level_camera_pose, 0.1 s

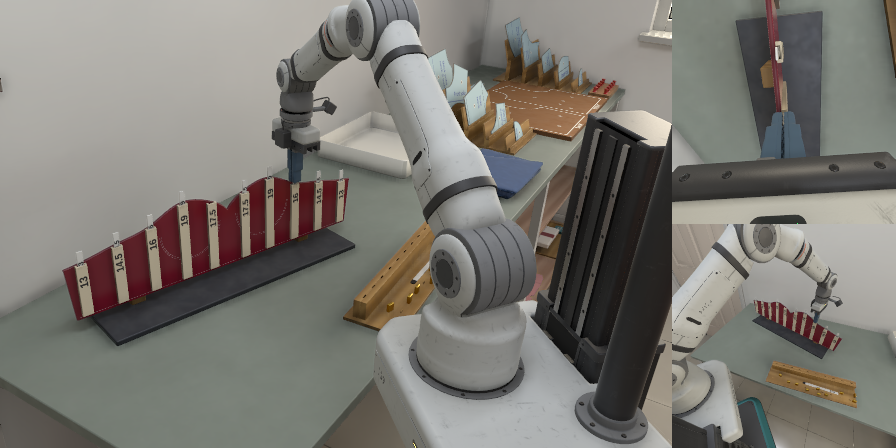R -67 577 1345, -1 100 0, 67 1 -75, 1. Base. Camera 768, 2 46 89, 100 -4 0
R483644586499600500567501425001 B500500500

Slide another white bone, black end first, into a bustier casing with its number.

R483645586499600500567501425016
